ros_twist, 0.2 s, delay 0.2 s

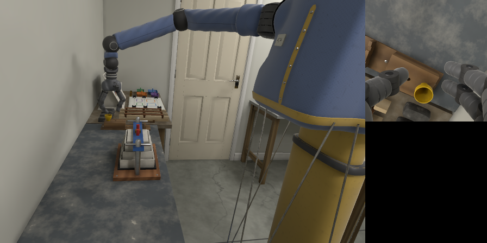R 772 -630 142, -1 1 -100, 92 39 0, 51, tips 0 -38 177, 15 36 178, -15 36 178. Camera 671 725 551, -22 -92 -33, -97 20 9

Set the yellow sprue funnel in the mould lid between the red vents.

twist: {linear: {x: 0.035, y: -0.089, z: -0.047}, angular: {x: 0.00, y: 0.02, z: -0.10}}
gripper: {position: 0.051}
thumb: {thumb_x: 0.000, thumb_y: 0.000, thumb_z: 0.000}
index: {index_x: 0.000, index_y: 0.000, index_z: 0.000}
middle: {middle_x: 0.000, middle_y: 0.000, middle_z: 0.000}
